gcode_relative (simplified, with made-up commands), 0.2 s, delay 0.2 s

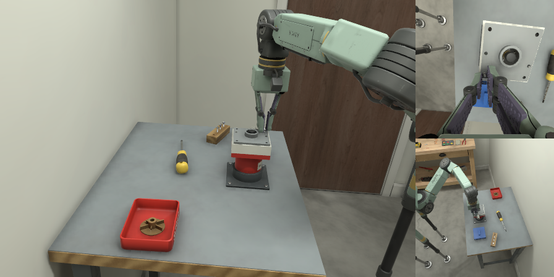R 585 -159 139, 0 0 -100, 100 -7 -1, 9. Base. Camera 820 630 473, -10 -90 -43, -100 9 4

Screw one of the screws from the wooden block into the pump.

G91 G1 X-1.2 Y0.5 Z-0.9 A0.1 B0.0 C-12.3 S5.4
